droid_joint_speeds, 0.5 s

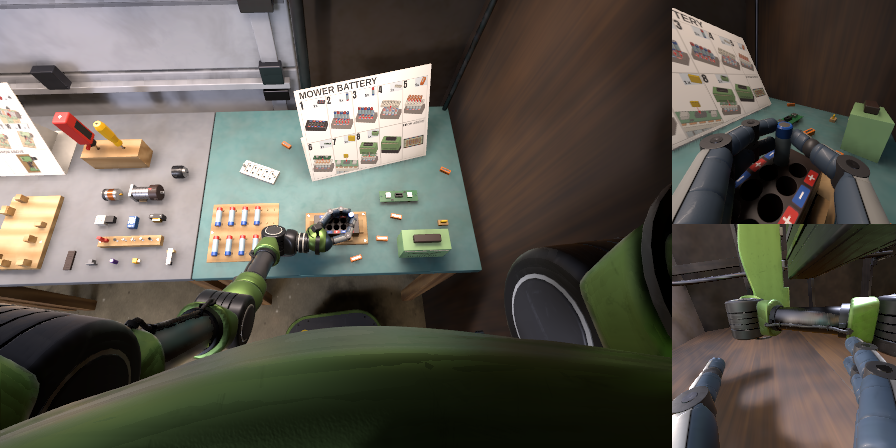R joints 0 -60 99 2 109 0, -1 -227 1275, -13 -2 99, -99 3 -13, 126, tips 0 -75 146, 12 74 147, -12 74 147. L joints -15 7 44 92 -86 -39, 441 -90 938, 50 -87 -1, -87 -50 -1, 12, tips 0 14 145, 12 -15 146, -12 -15 146. Torso joints 814. Base. Head -7 68. Camera 86 -7 1794, 37 -4 -93, -12 -99 0

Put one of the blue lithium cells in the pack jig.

[0.00, 0.00, 0.00, 0.00, 0.00, 0.00, 0.00, 0.000, 0.000, 0.000, 0.000, 0.000, 0.000, 0.000, 0.000, 0.000, 0.01, 0.03, -0.08, 0.00, -0.01, -0.05, 1.00, 0.000, 0.004, 0.002, 0.000, -0.004, 0.002, 0.000, -0.005, 0.003, 0.000, 0.000, 0.000, 0.000, 0.00, 0.00]
